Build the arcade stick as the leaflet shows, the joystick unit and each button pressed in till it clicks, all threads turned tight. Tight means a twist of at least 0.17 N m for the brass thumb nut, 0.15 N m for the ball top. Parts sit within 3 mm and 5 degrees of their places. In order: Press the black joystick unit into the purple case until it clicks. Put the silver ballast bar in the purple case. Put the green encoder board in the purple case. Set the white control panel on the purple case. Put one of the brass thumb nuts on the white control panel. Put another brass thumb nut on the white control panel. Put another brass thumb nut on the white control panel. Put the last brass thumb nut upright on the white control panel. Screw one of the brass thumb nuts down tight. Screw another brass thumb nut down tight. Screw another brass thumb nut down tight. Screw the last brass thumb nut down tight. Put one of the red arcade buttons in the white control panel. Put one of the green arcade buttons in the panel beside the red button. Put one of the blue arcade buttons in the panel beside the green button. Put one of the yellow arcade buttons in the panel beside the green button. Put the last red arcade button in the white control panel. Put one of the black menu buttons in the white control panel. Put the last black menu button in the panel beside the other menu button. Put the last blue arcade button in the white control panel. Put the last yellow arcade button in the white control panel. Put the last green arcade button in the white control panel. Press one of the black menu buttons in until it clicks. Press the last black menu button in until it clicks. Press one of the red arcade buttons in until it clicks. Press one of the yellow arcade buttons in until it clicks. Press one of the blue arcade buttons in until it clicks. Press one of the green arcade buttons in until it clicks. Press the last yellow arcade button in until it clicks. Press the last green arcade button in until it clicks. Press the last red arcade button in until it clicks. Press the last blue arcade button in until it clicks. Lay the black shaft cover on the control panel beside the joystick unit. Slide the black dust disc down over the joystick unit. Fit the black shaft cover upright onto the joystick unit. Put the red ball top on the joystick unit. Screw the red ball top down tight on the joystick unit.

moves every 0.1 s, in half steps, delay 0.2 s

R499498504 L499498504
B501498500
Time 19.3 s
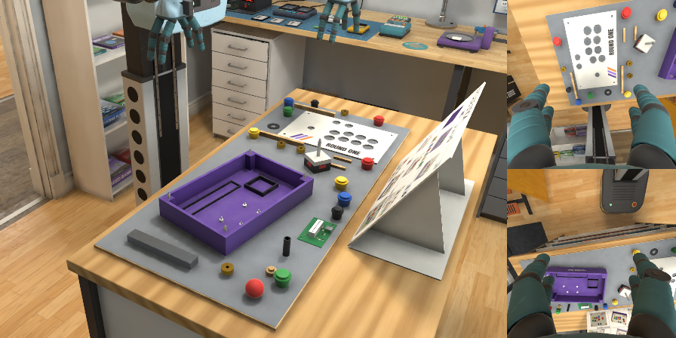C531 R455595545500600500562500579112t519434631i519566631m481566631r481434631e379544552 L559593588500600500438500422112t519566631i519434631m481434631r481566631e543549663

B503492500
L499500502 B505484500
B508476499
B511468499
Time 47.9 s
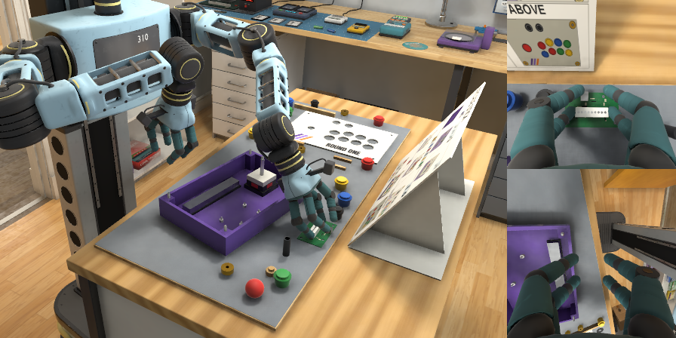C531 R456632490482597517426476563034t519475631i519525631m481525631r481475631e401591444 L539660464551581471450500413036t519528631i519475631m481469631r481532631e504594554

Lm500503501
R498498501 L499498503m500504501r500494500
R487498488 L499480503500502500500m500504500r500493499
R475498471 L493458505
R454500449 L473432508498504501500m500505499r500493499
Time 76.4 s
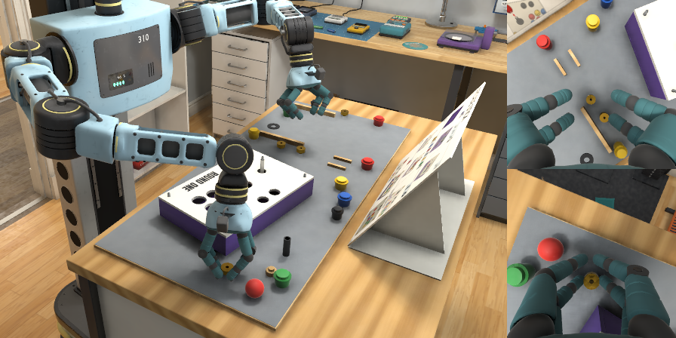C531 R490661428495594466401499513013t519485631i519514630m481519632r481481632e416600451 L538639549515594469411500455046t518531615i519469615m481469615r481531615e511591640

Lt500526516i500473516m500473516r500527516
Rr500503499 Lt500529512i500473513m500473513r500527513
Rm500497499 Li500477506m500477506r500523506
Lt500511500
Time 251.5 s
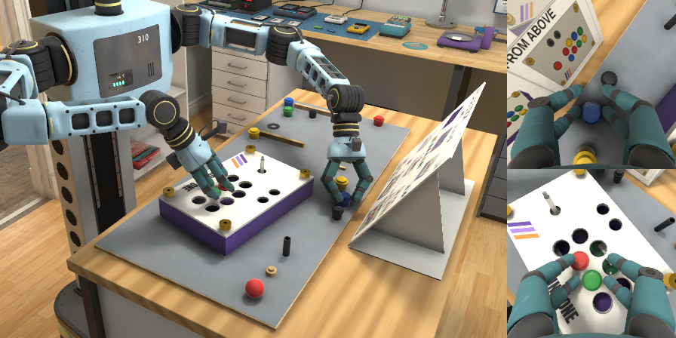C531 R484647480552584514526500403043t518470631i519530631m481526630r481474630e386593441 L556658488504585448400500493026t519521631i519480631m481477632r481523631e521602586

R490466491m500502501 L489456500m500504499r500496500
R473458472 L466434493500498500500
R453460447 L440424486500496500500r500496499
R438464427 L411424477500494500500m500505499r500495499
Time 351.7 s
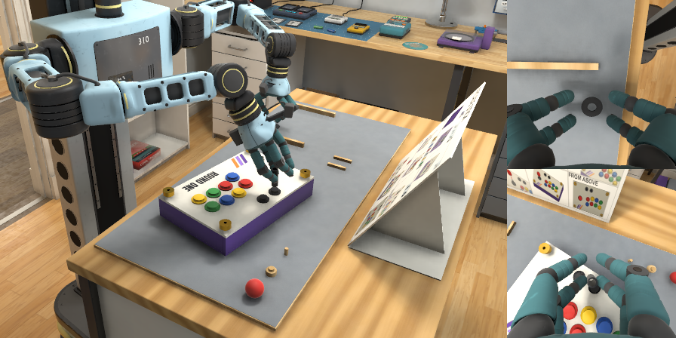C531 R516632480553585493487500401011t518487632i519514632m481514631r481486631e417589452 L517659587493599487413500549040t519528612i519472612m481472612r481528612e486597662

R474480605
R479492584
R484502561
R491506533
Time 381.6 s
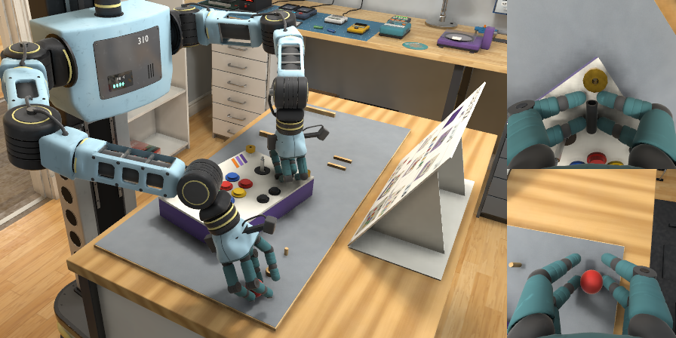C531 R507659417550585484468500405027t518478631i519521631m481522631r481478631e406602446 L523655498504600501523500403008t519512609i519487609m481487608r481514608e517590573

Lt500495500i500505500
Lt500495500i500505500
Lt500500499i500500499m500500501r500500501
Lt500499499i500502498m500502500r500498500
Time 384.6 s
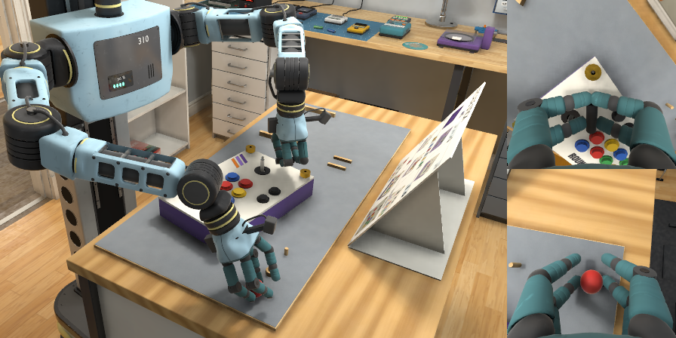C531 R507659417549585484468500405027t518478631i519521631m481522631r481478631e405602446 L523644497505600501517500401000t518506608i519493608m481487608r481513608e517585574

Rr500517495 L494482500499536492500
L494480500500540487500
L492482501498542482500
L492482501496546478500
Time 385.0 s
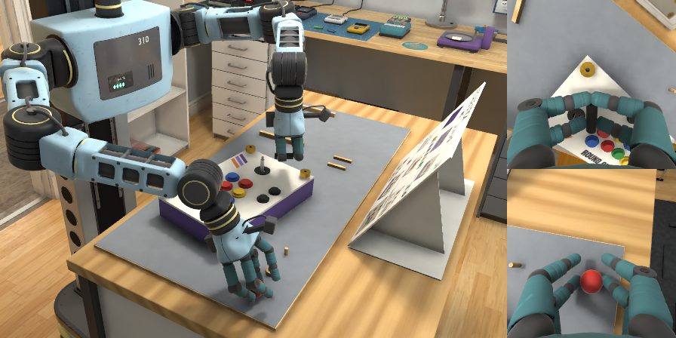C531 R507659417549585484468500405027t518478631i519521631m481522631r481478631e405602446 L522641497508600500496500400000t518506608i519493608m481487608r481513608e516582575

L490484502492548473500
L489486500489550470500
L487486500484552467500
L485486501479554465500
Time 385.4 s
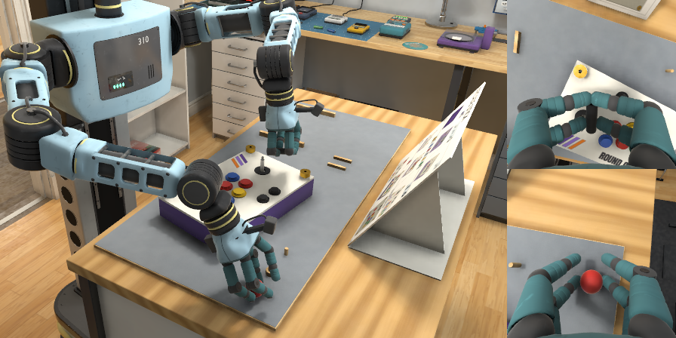C531 R507659417549585484468500405027t518478631i519521631m481522631r481478631e405602446 L521638497522597492468500405000t518506608i519493608m481487608r481513608e517579578

L486488503476554464500
L486490503470554464500
L484490504466556463500
L483490506460558466500
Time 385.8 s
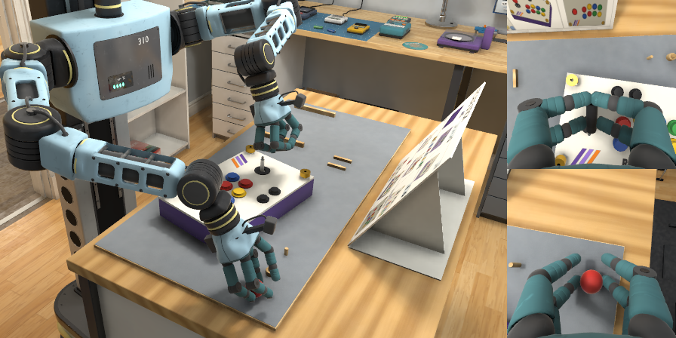C531 R507659417549585484468500405027t518478631i519521631m481522631r481478631e406602446 L519636496537588470438499422000t518506608i519493608m481487608r481513608e519578588

L479492507455558469500e512526593
Rm500485494 L480492509453558475500e509542601
Rr500518494 L481494511450558478500e502556601
L481494513449556482500
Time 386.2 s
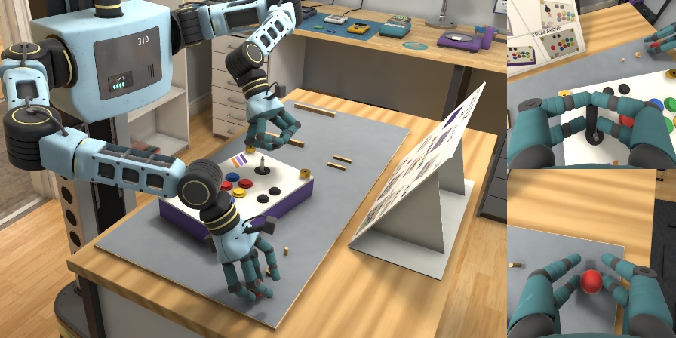C531 R507659417549585484468500405027t518478631i519521631m481522631r481478631e406602446 L516633496537568437414499449000t518506608i519493608m481487608r481513608e522583604

L481496513449556489500
Re507502502 L484500514451556494500e482584585
L486502514452554496500e477592572
Rm500484495 L491504516455552499500
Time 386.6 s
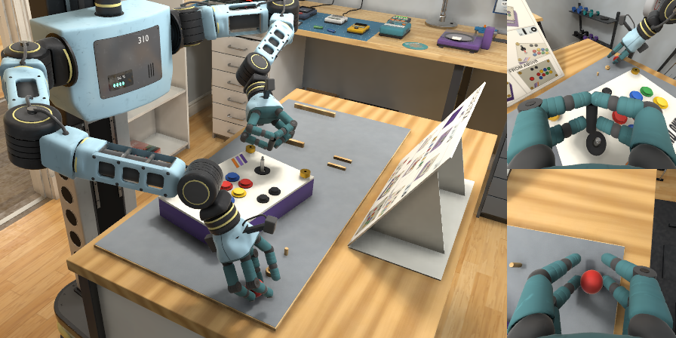C531 R507659418549585484468500405027t518478631i519521631m481522631r481478631e406602446 L512632496515541410402497483000t518506608i519493608m481487608r481513608e520595621

Rr500517494 L493504515458550502500
L495502515464548507500e497524499
L496502512467546508500e507506478
L497500510472542510500e513496466
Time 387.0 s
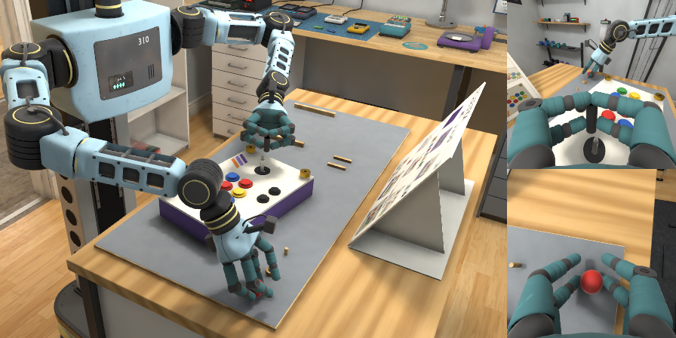C531 R507659417549585483468500405027t518478631i519521631m481522631r481478631e406602446 L509632499484516403401497516000t518506608i519493608m481487608r481513608e517606627

L496504508478538510500e516494456
L495504508484536508500
L495504508486534507500e515492452
Rm500484496 L494504506489530506500e513490453
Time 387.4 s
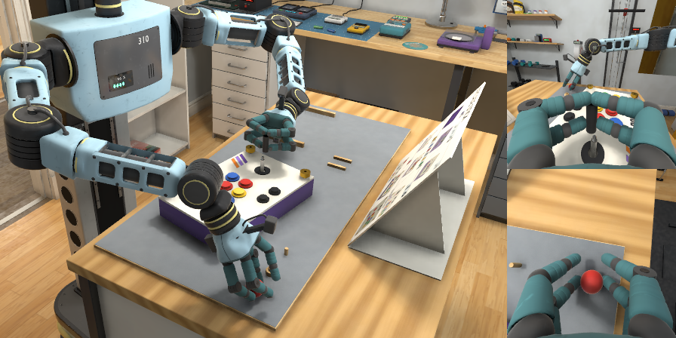C531 R507659417549585483468500405027t518478631i519521631m481522631r481478631e406602446 L507632501459499409409497541000t518506608i519493608m481487608r481513608e520605621

L495504504491524505500e512488451
hold
Rm500483495 L498500501498506501500
Le503490486
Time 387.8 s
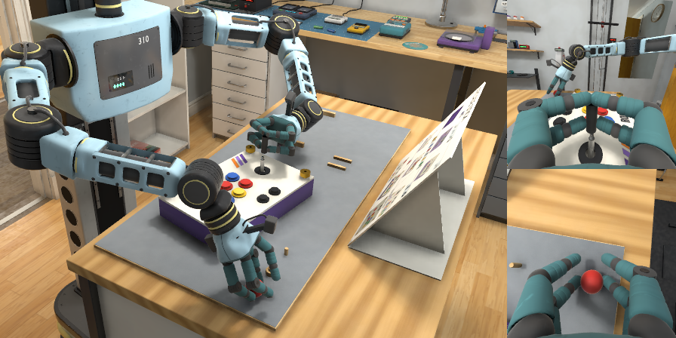C531 R507659417549585483468500405027t518478631i519521631m481523631r481478631e406602446 L507633502443492418418497557000t518506608i519493608m481487608r481513608e522603614

hold
hold
Rr500516494
hold
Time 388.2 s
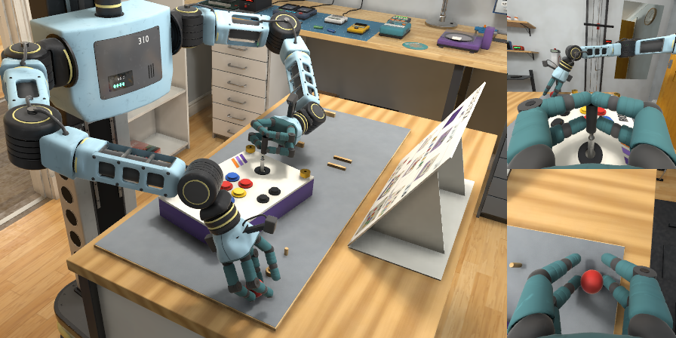C531 R507659417549585483468500405027t518478631i519521631m481523631r481478631e406602446 L507633502442491419419497558000t518506608i519493608m481487608r481513608e522601613

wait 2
L494504500501500496500
Rm500482494 L491506499504500492500
L491508499
L496508499
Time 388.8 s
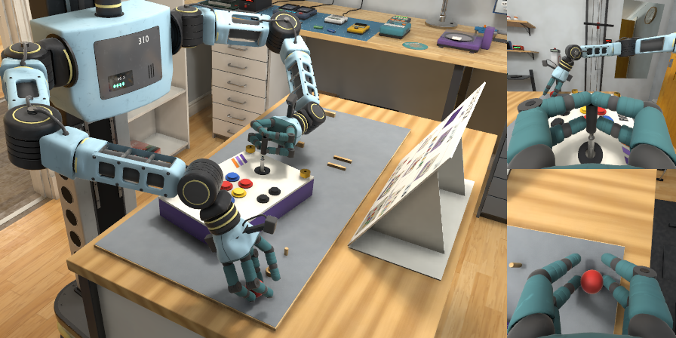C531 R507659417549585483468500405027t518478631i519521631m481523631r481478631e406602446 L506634502442493419419498558000t518506608i519493608m481487608r481513608e522601613

L498508501
L498508501
L498508501
L499508503
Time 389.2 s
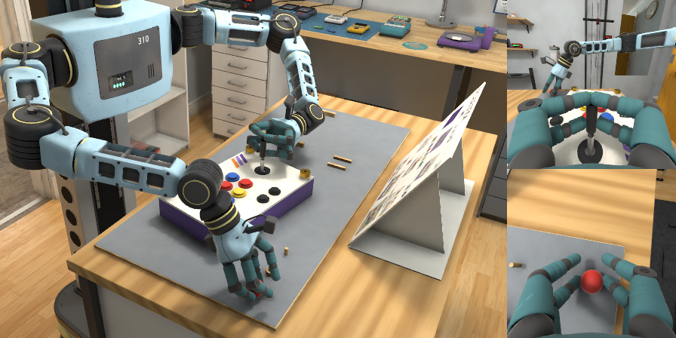C531 R507659417549585483468500405027t518478631i519521631m481523631r481478631e406602446 L506635502442495419419498558000t518506608i519493608m481487608r481513608e522601612

L499506503
Rr500515495
hold
hold
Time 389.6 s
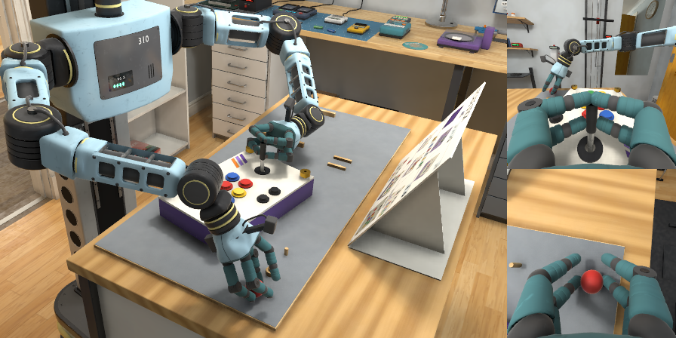C531 R507659417549585483468500405027t518478631i519521631m481522631r481478631e406602446 L506637502442494419419498558000t518506608i519493608m481487608r481513608e522602612

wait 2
Rm500482493
L498500501
hold
Rm500482494
hold
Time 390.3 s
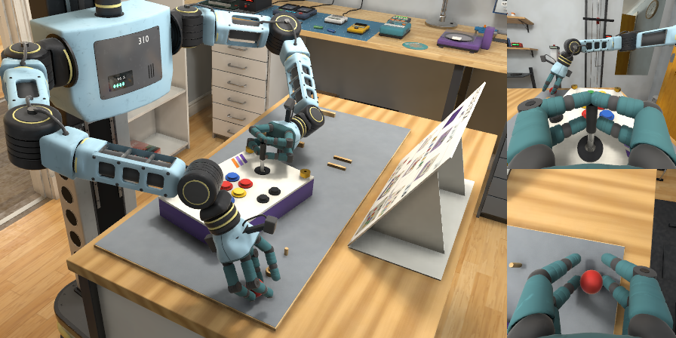C531 R507659417549585483468500405027t518478631i519521631m481522631r481477631e406602446 L506637502442495419419498558000t518506608i519493608m481487608r481513608e522602612

hold
L498500501499500498500
L498502501
L498504501
Rm500483494 L499504503
Rr500517495 L499506503
L496506501
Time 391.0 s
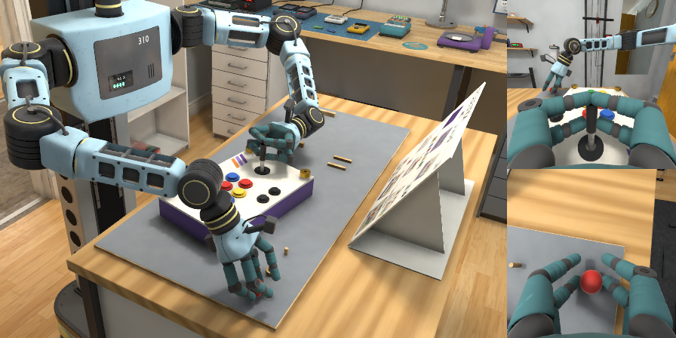C531 R507659417549585483468500405027t518478631i519521631m481522631r481477631e406602446 L506638502442495419419499558000t518506608i519493608m481487608r481513608e522603611

Rm500483495 L496508501
L498510501502500499500
L498514501503500497500
L498516501507500495500
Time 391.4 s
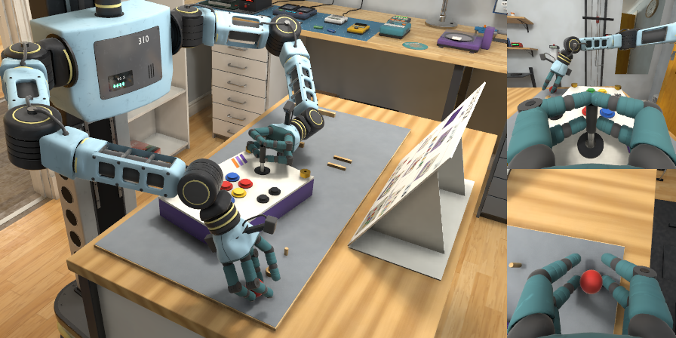C531 R507659417549585483468500405027t518478631i519521631m481522631r481477631e406602446 L506639502442495419419499558000t518506608i519493608m481487608r481513608e522603611

L496516499508500493500
L496516499509500490500
L496514499511500490500
L498512501510500492500
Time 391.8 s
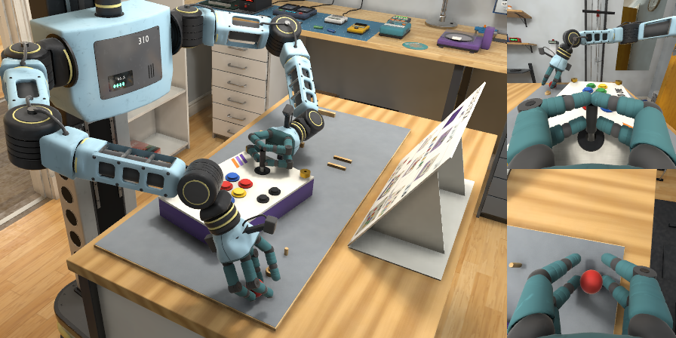C531 R507659417549585483468500405027t518478631i519521631m481522631r481478631e406602446 L505643501442501419419500558000t518506608i519493608m481487608r481513608e522603611

L498508501508500493500
Rm500483494 L498506501
hold
Rr500518494
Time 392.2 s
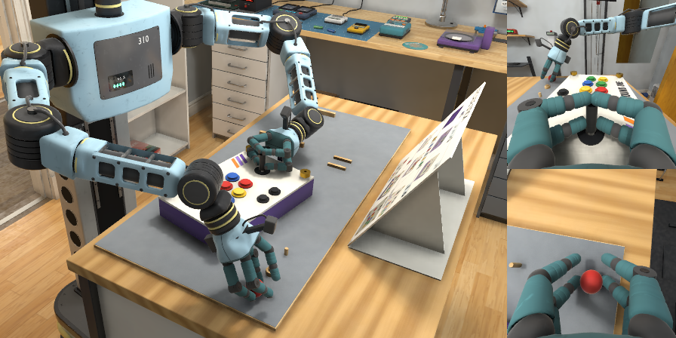C531 R507659417549585483468500405027t518478631i519521631m481522631r481478631e406602446 L505645501442507419419500558000t518506608i519493608m481487608r481513608e522601610

Rm500484494
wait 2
L498500501502500499500
L498502501
Rm500484495 L498502501501500497500
L498504501503500497500
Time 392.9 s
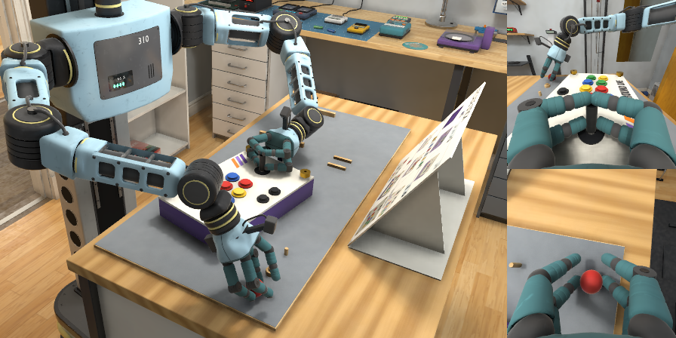C531 R507659417549585483468500405027t518478631i519521631m481522631r481478631e406602446 L505645501442508419419500558000t518506608i519493608m481487608r481513608e522601610

hold
hold
L498500501
Lt500499499
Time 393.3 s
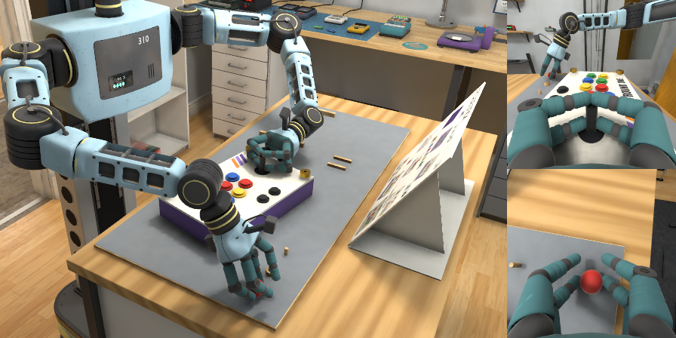C531 R507659417549585483468500405027t518478631i519521631m481522631r481478631e406602446 L505646501442510419419500558000t518506608i519493608m481487608r481513608e522600610

Lt500503500i500498499m500500499r500500499
Lt500511501i500490501m500494501r500506501
Lt500514501i500485501m500491501r500509501
Rr500519494 Lt500514501i500486501m500490501r500510501
Lm500494500r500506500
Lm500497500r500503500
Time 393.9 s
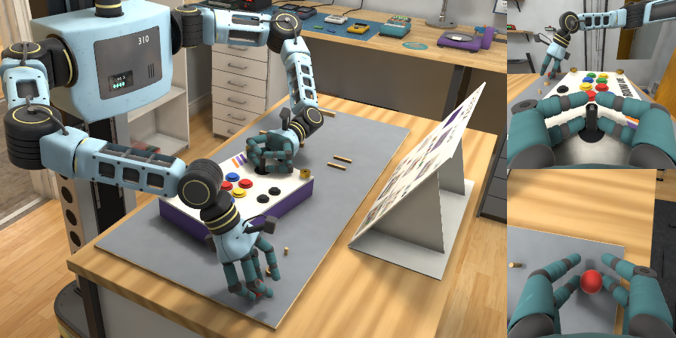C531 R507659417549585483468500405027t518478631i519521631m481522631r481478631e406602446 L505646501442510419419500558017t518517609i519484609m481481609r481519609e522600610

Rm500484495 Li500498500
hold
hold
R498482505 L499492503t500503501i500497501m500498501r500502501
R499466515 L502484506i500496502m500497502r500504502
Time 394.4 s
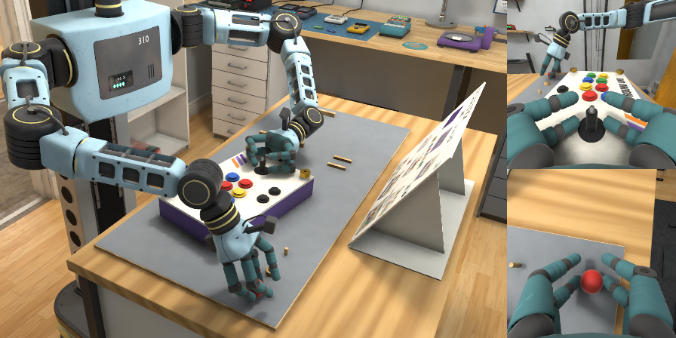C531 R507659417549585483468500405027t518478631i519521631m481522631r481478631e406602446 L505646501442510419419500558029t518523609i519477609m481477609r481523609e522600610

R500454542500496500500 L507474512r500503502
R502452571500494500500m500483494 L511468517t500503502i500497502m500496502r500503502
R503454597501490502500r500517493 L516462520500498500500i500498502r500502502
R503456609501488502500 L523460522500492500500
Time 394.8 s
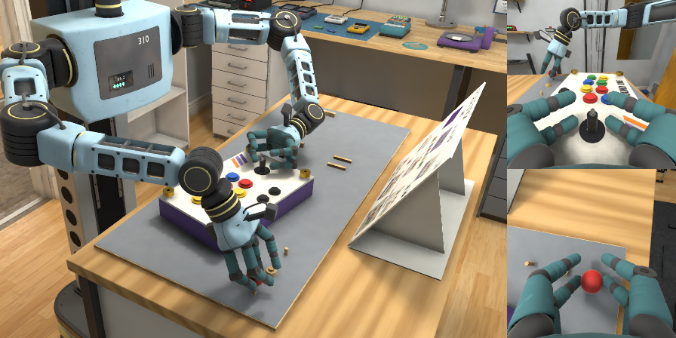C531 R507653424550585484470500405027t518478631i519521631m481523631r481478631e404599445 L507642503442510419419500558036t518526610i519474611m481474611r481526611e522598612

R503458616501486502500 L532456531500482500500
R504460618501484502500r500517494 L545454541498470501500
R505462619503482501500e515476507 L559454553498460501500
R505462621503480501500 L568456560496454501500
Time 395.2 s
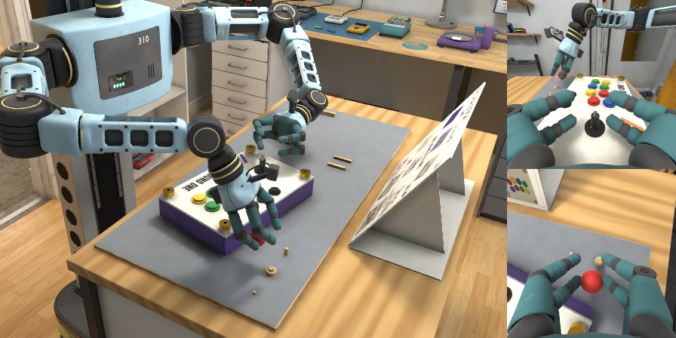C531 R508645444550586488477499403027t518478631i519521631m481522631r481478631e404595445 L513635508451511414413500549039t518528612i519472612m481473612r481527612e520595622

R505464619503480501500 L577462568496452501500
R505466619500480500500 L583468570496450501500
R505466619500482500500 L583476570498450501500
R504468618502482499500 L579480567498450501500
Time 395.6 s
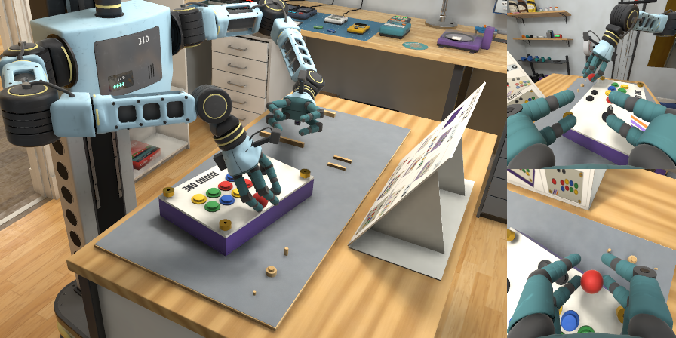C531 R509639465551586494489500401027t518478631i519521631m481522631r481478631e408591447 L527628519479509403402500522039t518528612i519472612m481473612r481527612e512596639

R505470619502482499500 L574486563498454501500
R504472618502484499500m500483493r500517495 L567490557498458501500
R505476613502486499500 L556494548498464501500
R502482606502488499500m500482493r500516495 L543496538500472500500
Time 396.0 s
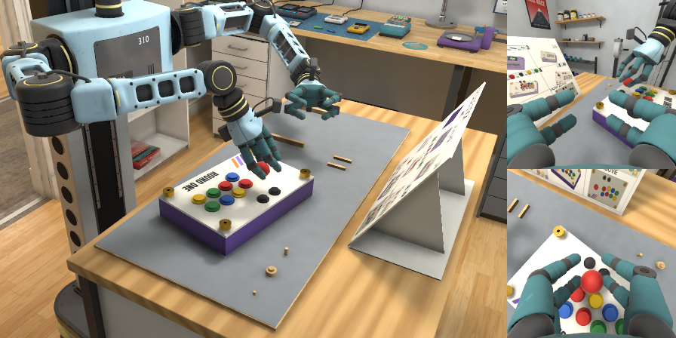C531 R511633487551586500500500400027t518478631i519521631m481522631r481478631e415588451 L542625530507508401400500493039t518528612i519472612m481473612r481527612e503598650

R501492585499490498500r500517495 L525496521499484498500
R499498562m500483494
R498502535
R497502514502498499500 L498498501500498500500
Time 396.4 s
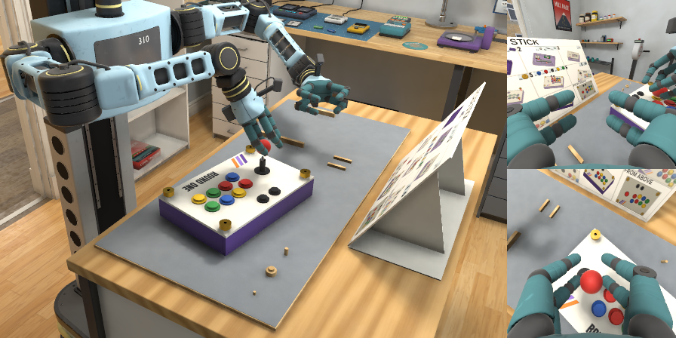C531 R512631503552585502506499400027t518478631i519521631m481522631r481478631e422586456 L549625535520507402402500480039t518528612i519472612m481473612r481527612e500599652

L496498501
Rm500483495
hold
hold
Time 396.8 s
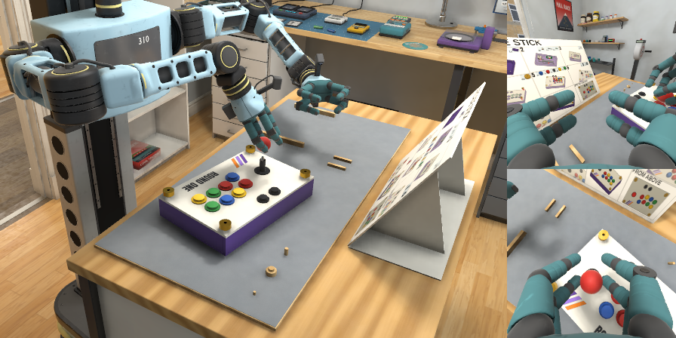C531 R512632505552585503506500400027t518478631i519521631m481522631r481478631e422587456 L549625535521507402402500479039t518528612i519472612m481473612r481527612e500599653

Rr500517494
hold
hold
hold
hold
Rm500483495r500518494
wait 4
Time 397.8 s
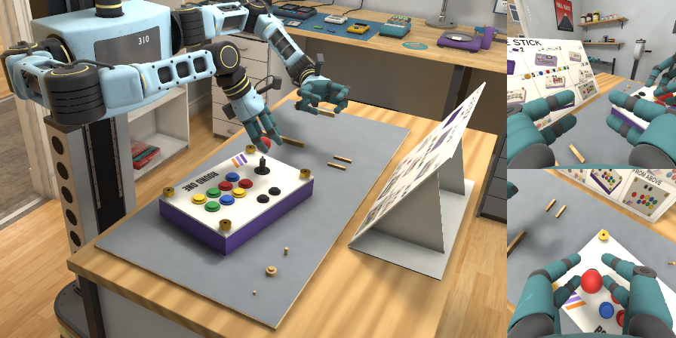C531 R512632505552585504507500400027t518478631i519521631m481522631r481478631e422587456 L549625535520507402402500479039t518528612i519472612m481473612r481527612e500599653

R497500499 L495496498
R497500497
hold
R496498499 L497498499
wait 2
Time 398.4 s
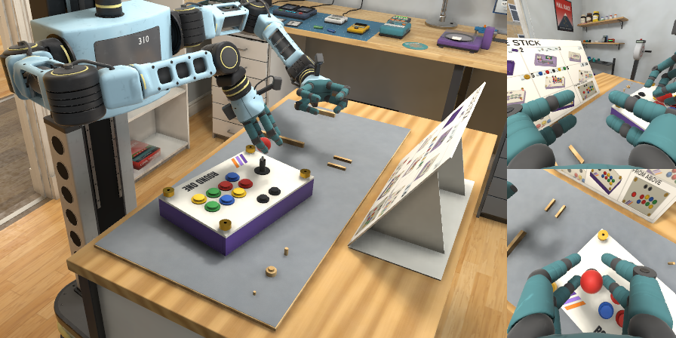C531 R511632505552585504507500400027t518478631i519521631m481522631r481478631e422587456 L548624535520507402402500479039t518528612i519472612m481473612r481527612e500599653

Rr500518493
R497504499
R496512499
R496518499
R496518499m500483494
